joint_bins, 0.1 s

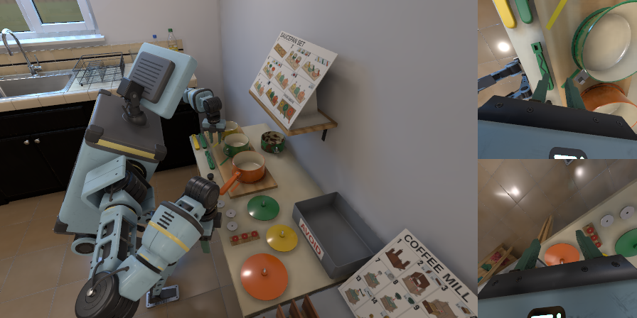R joints 142 100 -87 136 -76 107 -117, 299 -427 927, 0 0 -100, 41 91 0, 70. L joints 122 42 -81 114 92 -98 -44, 468 174 882, 1 1 -100, 89 -45 0, 31. Torso joints 313. Base. Camera 252 -892 1602, 24 75 -62, 95 -31 -1

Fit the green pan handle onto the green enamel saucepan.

127 128 127 128 127 127 128 162 126 142 130 133 128 126 127 72 129 128 128 128
